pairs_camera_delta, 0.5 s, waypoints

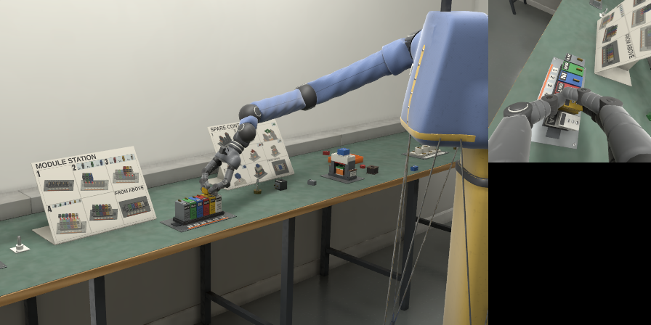R -137 97 2516, -56 81 -17, -74 -40 54, 9, tips 0 -18 175, 15 -3 169, -15 31 179. Base. Camera 853, 1 -97 -25

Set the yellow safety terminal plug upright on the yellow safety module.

position x=+0 y=+5 z=+1 rotation rx=+0.1 ry=+0.0 rz=+0.1 grip=-9 thumb thumb_x=+0 thumb_y=+27 thumb_z=-13 index index_x=+0 index_y=-1 index_z=-1 middle middle_x=+0 middle_y=-46 middle_z=-21 | base forward=+0 left=-1 turn_left=+0.0
